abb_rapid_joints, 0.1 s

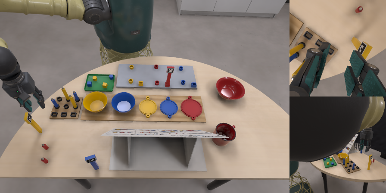R joints 166 70 20 104 -69 -90 20, 611 -574 193, -1 1 -100, -1 -100 -1, 37. Torso joints 416. Camera 1148 -331 827, -53 24 -81, 36 93 4
MoveAbsJ [166.0,70.0,20.2,103.8,-69.3,-90.4,20.4], vmax, fine, tool0;
g_MoveTo 37.4;
Set_torso [415.5];

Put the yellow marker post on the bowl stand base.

MoveAbsJ [160.6,74.1,26.9,99.8,-73.8,-94.2,21.7], vmax, fine, tool0;
Set_torso [414.3];
